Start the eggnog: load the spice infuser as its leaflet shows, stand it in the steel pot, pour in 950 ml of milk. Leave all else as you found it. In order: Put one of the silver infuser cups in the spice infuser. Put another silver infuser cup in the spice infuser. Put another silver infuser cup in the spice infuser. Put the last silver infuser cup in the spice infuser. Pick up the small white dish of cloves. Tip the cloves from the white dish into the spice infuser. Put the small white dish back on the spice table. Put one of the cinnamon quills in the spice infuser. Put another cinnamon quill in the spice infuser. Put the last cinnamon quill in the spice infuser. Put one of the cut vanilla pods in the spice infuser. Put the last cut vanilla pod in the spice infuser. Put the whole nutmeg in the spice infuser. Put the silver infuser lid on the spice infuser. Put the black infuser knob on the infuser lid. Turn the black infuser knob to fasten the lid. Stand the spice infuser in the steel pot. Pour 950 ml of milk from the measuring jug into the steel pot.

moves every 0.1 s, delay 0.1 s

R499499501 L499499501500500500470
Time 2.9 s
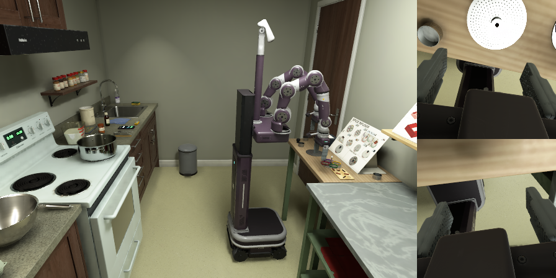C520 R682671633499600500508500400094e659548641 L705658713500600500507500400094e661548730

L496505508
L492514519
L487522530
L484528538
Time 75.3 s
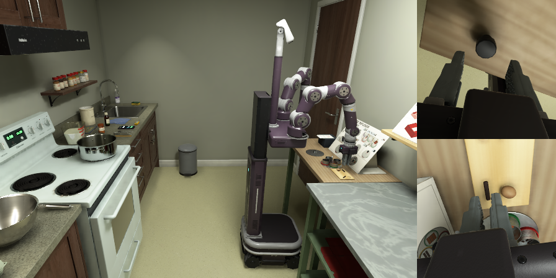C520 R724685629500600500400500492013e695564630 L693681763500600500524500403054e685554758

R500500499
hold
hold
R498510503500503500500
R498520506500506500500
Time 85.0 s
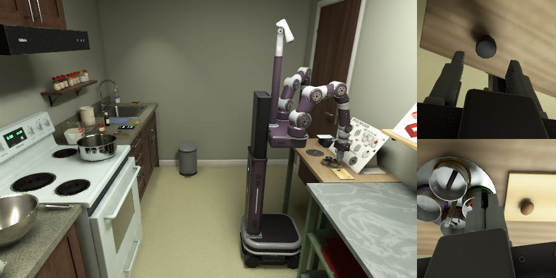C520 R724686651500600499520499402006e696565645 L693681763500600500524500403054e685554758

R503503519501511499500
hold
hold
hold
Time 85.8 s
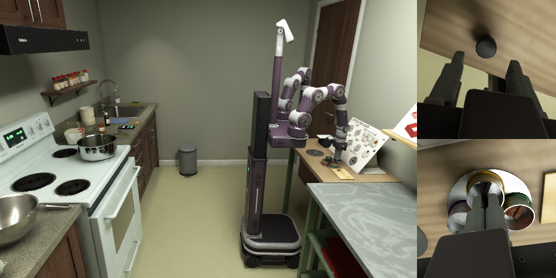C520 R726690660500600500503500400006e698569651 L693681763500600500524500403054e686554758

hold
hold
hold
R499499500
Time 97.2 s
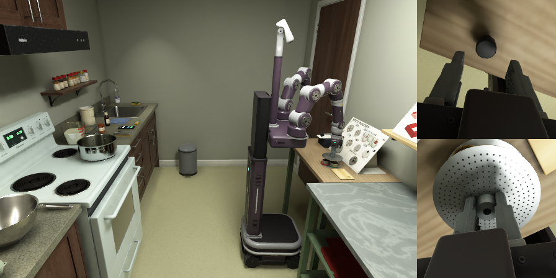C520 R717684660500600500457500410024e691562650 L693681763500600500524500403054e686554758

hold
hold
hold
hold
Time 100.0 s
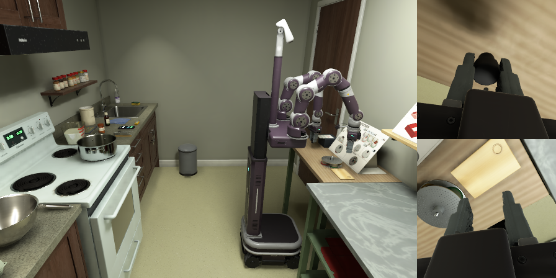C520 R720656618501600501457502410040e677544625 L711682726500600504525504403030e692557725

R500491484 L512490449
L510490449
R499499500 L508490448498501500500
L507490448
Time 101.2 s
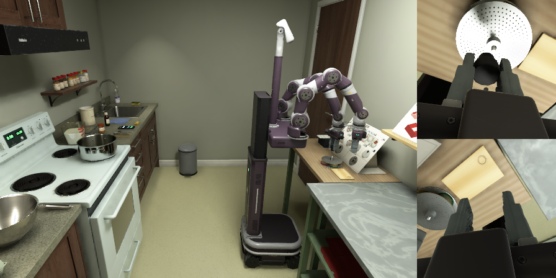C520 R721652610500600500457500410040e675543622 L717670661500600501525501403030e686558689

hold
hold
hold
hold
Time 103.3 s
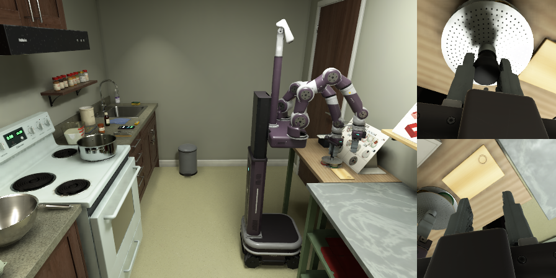C520 R721652610500600501457500410040e675543623 L717682660500600500523500403030e690565685

L500502501500533500500
L500501501500545500500
L499501501500550500500
L499501501500551500500
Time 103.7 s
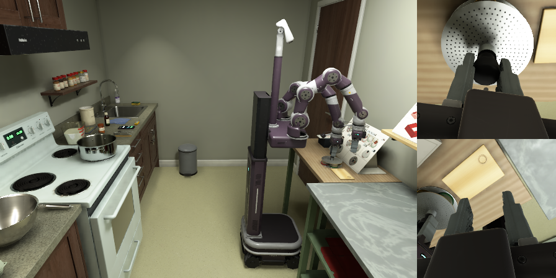C520 R721652610500600501457500410040e675543623 L717682660500600500468500405030e690566685

L499501501500552500500
L499501500500552500500
L499501500500552500500
L499501500499552500500
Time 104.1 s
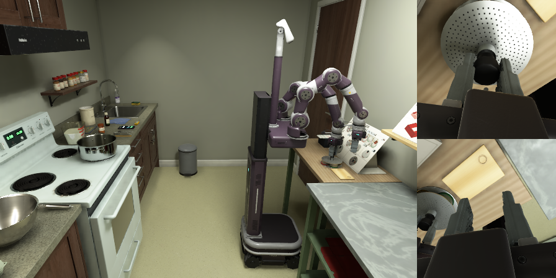C520 R721652610500600500457500410040e675543623 L717682660500600500410501456030e690565685

L499501500500552501500
L499501501500552501500
L499501501500552500500
L499501501500552500500
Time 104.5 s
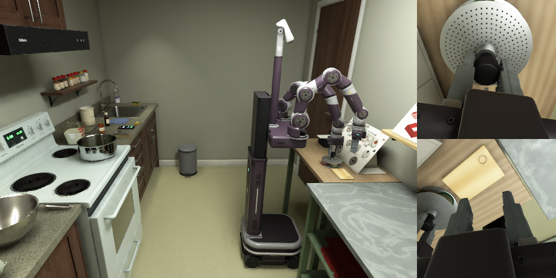C520 R721652610500600501457500410040e675543623 L717682660500600500406500534030e690566685

L499501501500552500500
L499501501500551500500
L499501501500551500500
L499501501500552500500
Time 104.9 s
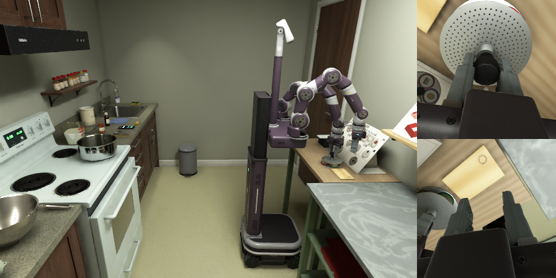C520 R721652610500600501457500410040e675543623 L717682660500600500457500590030e690566685

L499501501500552500500
L499501501500550500500
L499500501500538500500
L499499501500524500512
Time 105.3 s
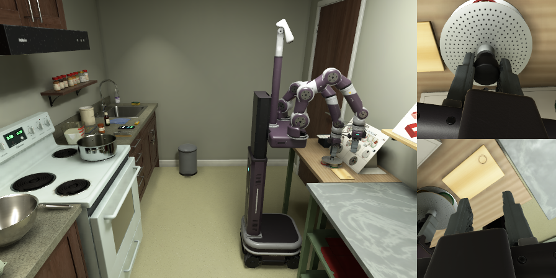C520 R721652610500600501457500410040e675543623 L717682660500600500531500595030e690566685

L499499501500512500500
L499499501500500500500
L499499501500478500500
L499499501500458500500
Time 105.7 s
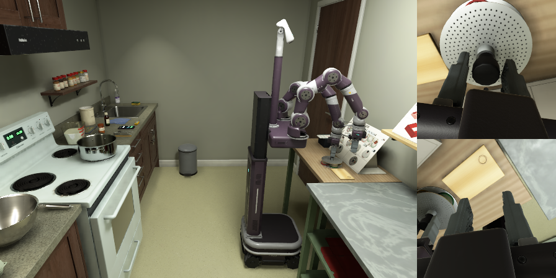C520 R721652610500600501457500410040e675543623 L717682660500600500539500592042e690566685

L499499501500450500500
L499499501500449500500
L499499501500448500500
L499499501500448500500
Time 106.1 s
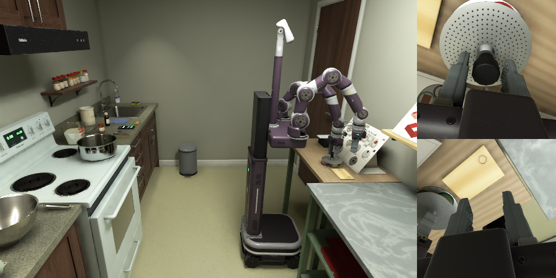C520 R721652610500600501457500410040e675543623 L717682660500600500464500593042e690566685

L499499501500449500500
L499499501500449499500
L499499501501448499500
L499499500500448500500
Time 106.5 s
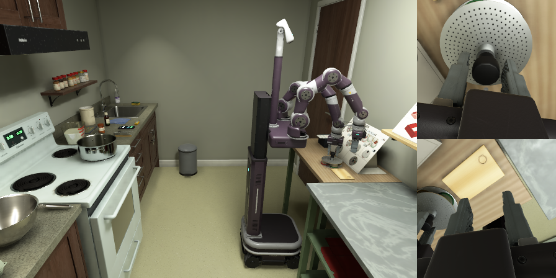C520 R721652610500600501457500410040e675543623 L717682660501600500408501539042e690565686

L499499500500448500500
L500499501500449500500
L500500501500449500500
L499500501500448500500
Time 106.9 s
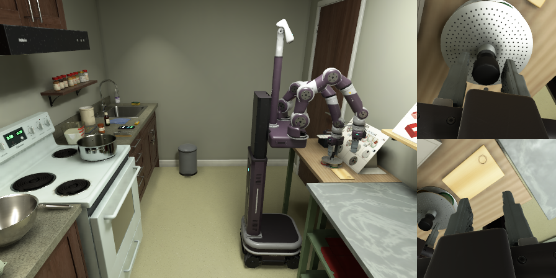C520 R721652610500600501457500410040e675543623 L717682660500600500408500461042e690565685

L499499501500448500500
L499499501500449499500
L499499501500449499500
L499499501499448500500
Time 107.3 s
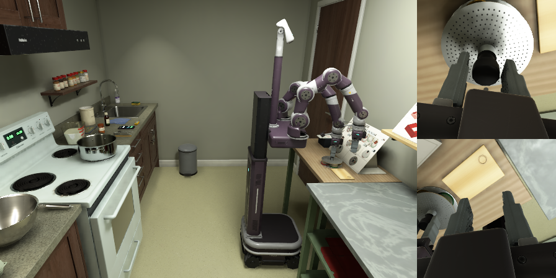C520 R721652610500600501457500410040e675543623 L717682660500600501463501407042e690566685

L499499501499448500500
L499499501500449500500
L499499501500449500500
L499499501500448499500
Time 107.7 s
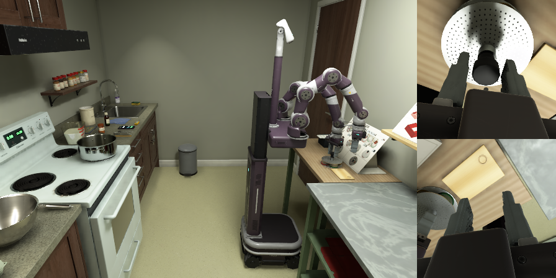C520 R721652610500600501457500410040e675543623 L717682660500600500542500409042e690566686

L499499501500448499500
L499499500500448500500
L499499501500449500500
L499500501500448499500
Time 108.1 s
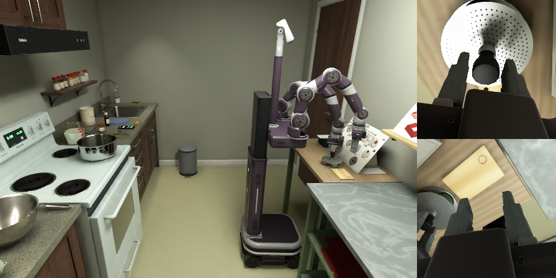C520 R721652610500600501457500410040e675543623 L717681660500600500594500467042e690566685

L499500501500448499500
L499499501500451500500
L499499501500463500500
L499499501500476500500
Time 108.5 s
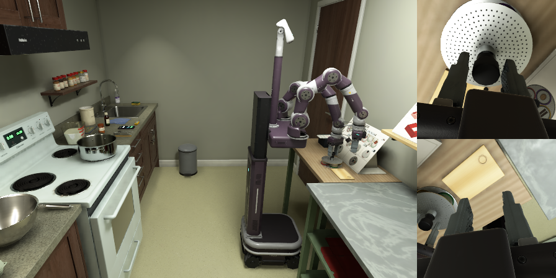C520 R721652610500600501457500410040e675543623 L717682660500600500591500541042e690566685

L499499501500489500500
L499499501500497499500
hold
hold
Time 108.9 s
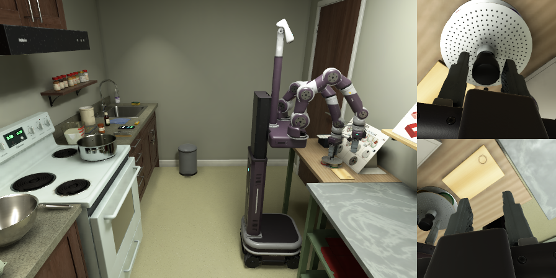C520 R721652610500600501457500410040e675543623 L717682660500600500584500555042e689566685

L499499501500500500480
hold
hold
hold
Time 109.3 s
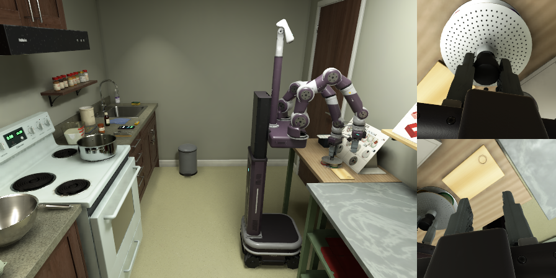C520 R721652610500600501457500410040e675543623 L717682660500600500584500555030e689566685

L499500500500502500500
L499501500500509500500
L499502501499518500500
L499502501499532500500
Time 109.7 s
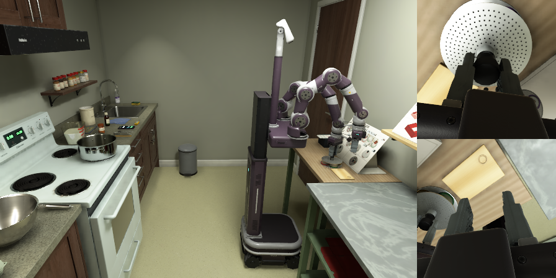C520 R721652610500600500457500410040e675543623 L717682660500600500589499546030e689566685

L499502501500544500500
L499502501500550501500
L499502501500551501500
L499502501500551500500
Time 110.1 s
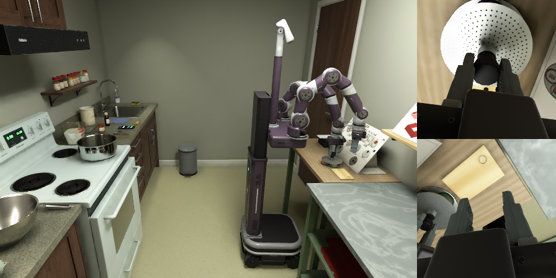C520 R721652610500600500457500410040e675543623 L717682660500600500598500481030e690566686

L499502501500551500500
L499502501500551501500
L499502501500550501500
L499502501500551500500
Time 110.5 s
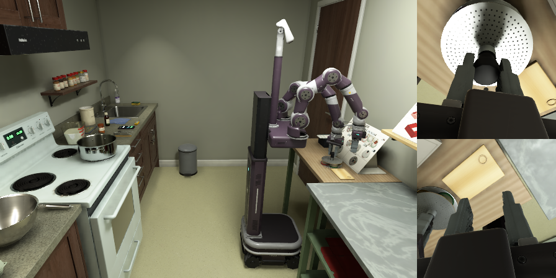C520 R721652610500600500457500410040e675543623 L717682660500600499556499417030e690566686

L499502501500551500500
L499502501501550500500
L499502501500550500500
L499502501500551500500
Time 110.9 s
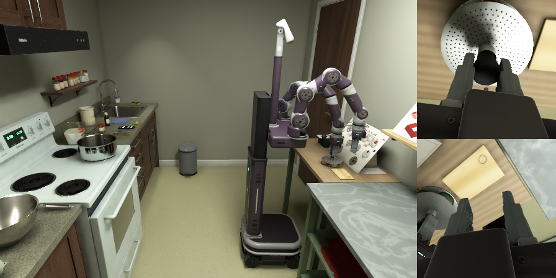C520 R721652610500600500457500410040e675543623 L717682660500600500482500402030e690566686

L499502501500551500500
L499502501500551500500
L499502501500551500500
L499502501500551500500
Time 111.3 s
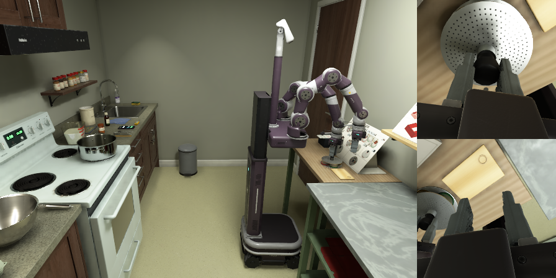C520 R721652610500600501457500410040e675543623 L717682660500600500418500443030e690566686

L499502501500551500500
L499502501500551500500
L499502501500551500500
L499502501500551500500
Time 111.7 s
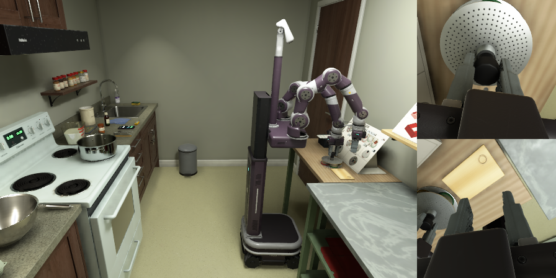C520 R721652610500600500457500410040e675543623 L717682660500600500401500517030e690566686

L499501501500551500500
L499501501500550500500
L499501501500550500500
L499501501500551500500
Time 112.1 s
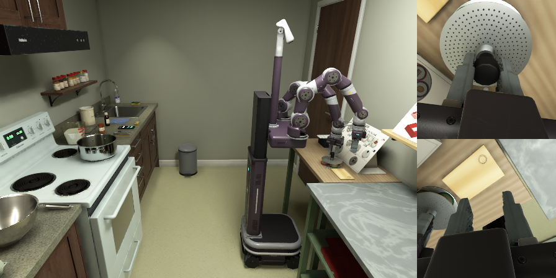C520 R721652610500600501457500410040e675543623 L717682660500600500442500581030e690566686

L500501501500551500500
R499499501 L500501501500551500500
L499501501500549500500
L499500501500538500500
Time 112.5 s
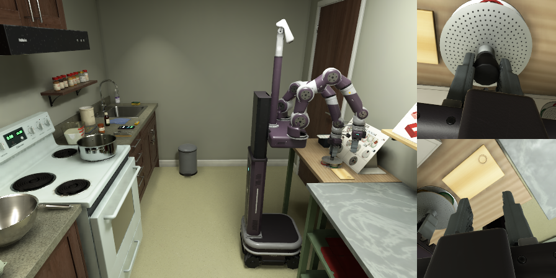C520 R721652610500600501457500410040e675543623 L717682660500600500516500599030e690566686

L499500501500524500512
L499499501500512500500
hold
hold
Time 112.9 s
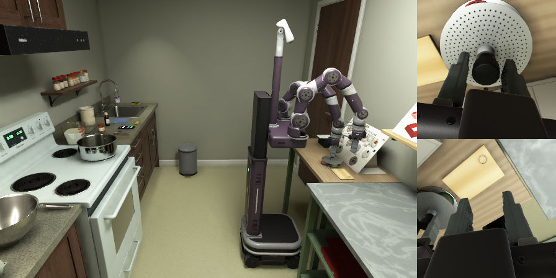C520 R721652610500600501457500410040e675543623 L717682660500600500546500589042e690566686

L499500501500496500500
L499500501500478500500
L499499501500458500500
L499499501500449500500
